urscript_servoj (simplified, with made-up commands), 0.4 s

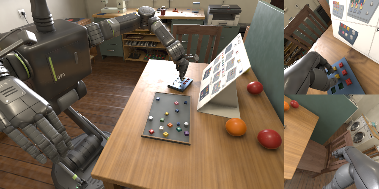R joints 104 73 -56 127 -96 98 -128, 410 -293 289, 0 0 -100, 100 0 0, 96, tips 15 -12 123, 21 106 124, 4 106 125, -13 107 122, -28 104 102. L joints 116 65 -123 104 62 -92 126, 469 464 49, 0 -1 -100, -8 -100 1, 3, tips 15 -35 125, 15 -62 126, 7 -44 73, -10 -40 65, -22 -39 59. Torso joints 189. Camera 704 -387 560, -42 68 -60, 87 50 -4
right: servoj([1.8106, 1.2664, -0.9796, 2.2199, -1.6671, 1.7087, -2.2425])
right: rq_move(0)
right: set_thumb([0.015, -0.012, 0.123])
right: set_index([0.021, 0.106, 0.124])
right: set_middle([0.004, 0.106, 0.125])
right: set_ring([-0.013, 0.107, 0.122])
right: set_little([-0.028, 0.104, 0.102])
left: servoj([2.0181, 1.1430, -2.1550, 1.8145, 1.0826, -1.6005, 2.2042])
left: rq_move(247)
left: set_thumb([0.015, -0.035, 0.125])
left: set_index([0.015, -0.062, 0.126])
left: set_middle([0.007, -0.044, 0.073])
left: set_ring([-0.010, -0.040, 0.065])
left: set_little([-0.022, -0.039, 0.059])
set_torso([0.189])

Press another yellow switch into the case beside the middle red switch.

left: servoj([2.0074, 1.1376, -2.1577, 1.8149, 1.0687, -1.5989, 2.2174])
left: rq_move(254)
left: set_thumb([0.015, -0.043, 0.125])
left: set_index([0.017, -0.052, 0.126])
left: set_middle([0.007, -0.044, 0.074])
left: set_ring([-0.010, -0.040, 0.066])
left: set_little([-0.022, -0.039, 0.060])
